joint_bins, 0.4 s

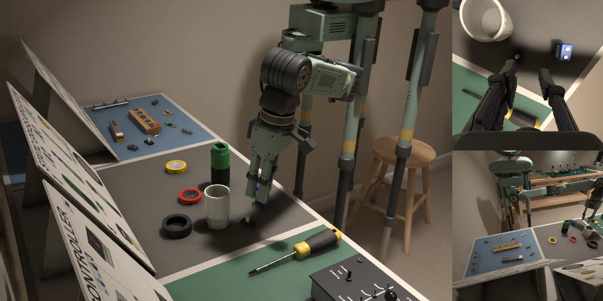R joints -81 99 72 47 -92 -107 84, 606 539 936, 10 -9 -99, -80 -60 -3, 33. Torso joints 583. Camera 939 1224 1404, -31 -83 -45, -94 35 0

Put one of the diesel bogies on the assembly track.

139 128 131 103 131 125 141 69 128
